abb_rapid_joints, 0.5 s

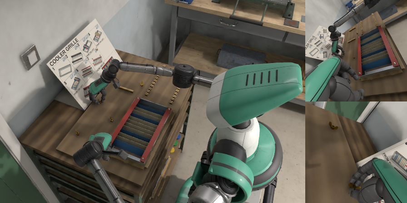R joints 94 9 -71 31 88 -61 -28, 732 -67 33, 0 0 -100, 71 70 0, 6, tips 15 34 125, 24 54 125, 6 55 125, -10 40 61, -21 40 55. L joints 125 73 -94 100 128 -78 -40, 470 257 201, 0 -6 -100, -33 94 -6, 12, tips 15 -28 124, 15 -66 126, 7 -44 74, -10 -40 66, -21 -39 60. Torso joints 201. Base. Camera 121 662 1080, 26 -60 -75, -91 -40 1
T_ROB_R: MoveAbsJ [94.0,9.0,-70.7,31.1,87.6,-60.9,-28.0], vmax, fine, tool0;
T_ROB_R: g_MoveTo 5.6;
T_ROB_R: Set_thumb [15.2,33.7,124.5];
T_ROB_R: Set_index [23.7,54.0,125.2];
T_ROB_R: Set_middle [6.0,54.5,125.5];
T_ROB_R: Set_ring [-9.9,40.3,61.2];
T_ROB_R: Set_little [-20.8,39.8,55.4];
T_ROB_L: MoveAbsJ [125.3,73.3,-94.2,100.1,127.9,-78.2,-40.5], vmax, fine, tool0;
T_ROB_L: g_MoveTo 12.2;
T_ROB_L: Set_thumb [15.1,-27.6,124.2];
T_ROB_L: Set_index [15.0,-66.2,125.5];
T_ROB_L: Set_middle [6.6,-43.6,74.2];
T_ROB_L: Set_ring [-9.9,-40.5,65.6];
T_ROB_L: Set_little [-21.4,-39.3,59.7];
Set_torso [201.3];
Set_base [0.0,0.0,0.0];

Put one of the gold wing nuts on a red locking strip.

T_ROB_R: MoveAbsJ [94.2,12.0,-71.2,36.9,86.4,-61.5,-23.6], vmax, fine, tool0;
T_ROB_R: g_MoveTo 0.0;
T_ROB_R: Set_thumb [15.6,44.2,121.2];
T_ROB_R: Set_index [22.9,50.8,124.1];
T_ROB_R: Set_middle [5.5,49.2,123.3];
T_ROB_R: Set_ring [-9.8,41.2,56.5];
T_ROB_R: Set_little [-21.1,40.6,52.2];
T_ROB_L: MoveAbsJ [125.4,73.4,-94.2,100.2,127.9,-78.2,-40.3], vmax, fine, tool0;
T_ROB_L: g_MoveTo 12.3;
T_ROB_L: Set_thumb [15.3,-27.2,124.2];
T_ROB_L: Set_index [14.8,-65.9,125.5];
T_ROB_L: Set_middle [6.6,-43.9,73.8];
T_ROB_L: Set_ring [-9.9,-40.6,65.6];
T_ROB_L: Set_little [-21.2,-39.3,59.8];
Set_base [0.1,0.1,0.0];
